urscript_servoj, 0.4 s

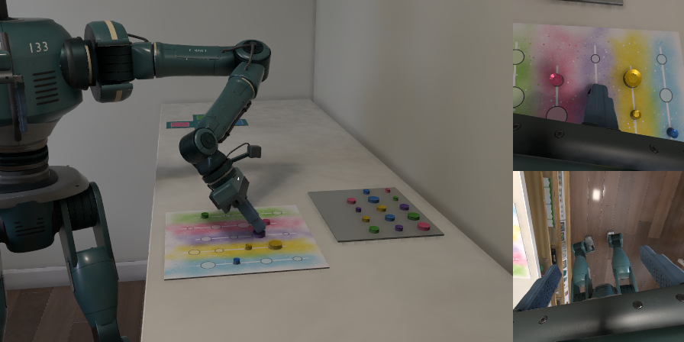R joints 113 28 -85 112 -65 96 -94, 347 -61 281, 0 0 -100, 0 -100 0, 110. L joints 91 74 -121 124 -141 82 122, 390 421 26, 31 49 -81, 85 -52 1, 0. Torso joints 419. Base. Camera 1334 -53 510, -85 42 -33, 45 90 0
servoj([1.9784, 0.4859, -1.4902, 1.9515, -1.1334, 1.6797, -1.6358]) # right
rq_move(0) # right
servoj([1.5952, 1.2996, -2.1171, 2.1629, -2.4548, 1.4226, 2.1252]) # left
rq_move(255) # left
set_torso([0.419])
set_base([0.000, 0.000, 0.0000])

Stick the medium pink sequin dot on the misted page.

servoj([1.9790, 0.4848, -1.4898, 1.9502, -1.1326, 1.6805, -1.6357]) # right
servoj([1.6470, 1.4204, -2.0827, 2.1878, -2.4273, 1.4133, 1.9816]) # left
rq_move(176) # left
